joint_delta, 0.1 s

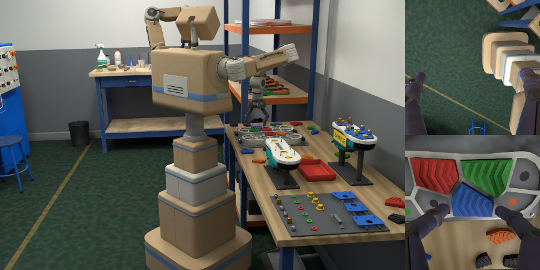R joints 105 23 -117 125 -64 -3 53, 300 -184 60, 1 2 -100, -72 70 0, 63, tips 0 -41 146, 0 39 147. L joints -3 147 30 108 -82 59 -139, 286 373 384, 0 0 -100, 0 -100 0, 126, tips 0 75 146, 0 -74 147. Torso joints 486. Base. Camera -1323 -1494 649, 65 70 -30, 73 -68 -2

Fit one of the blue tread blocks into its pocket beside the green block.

R508495505495493521502501t500500500i500500500
